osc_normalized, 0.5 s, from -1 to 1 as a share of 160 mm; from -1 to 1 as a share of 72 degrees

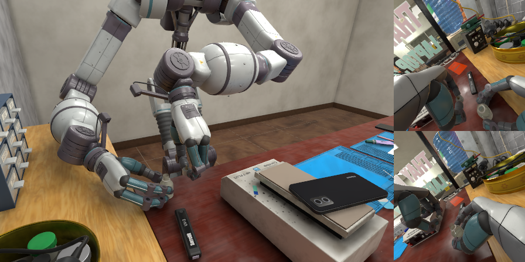R 625 -356 26, 31 86 -41, 94 -34 0, 29, tips 22 31 153, 34 80 155, 9 81 155. L 663 -302 72, 6 0 -100, -100 -1 -6, 6, tips 24 -38 133, 27 -73 136, 8 -55 82. Camera 1063 -510 365, -81 45 -38, 48 88 2

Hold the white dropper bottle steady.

[0.002, 0.001, -0.006, 0.000, 0.000, 0.000, 0.81, 0.006, 0.112, -0.031, -0.007, -0.042, -0.019, -0.003, -0.028, -0.019, -0.173, -0.138, 0.071, 0.000, 0.000, 0.000, 1.00, 0.000, 0.000, 0.000, 0.000, 0.000, 0.000, 0.000, 0.000, 0.006]
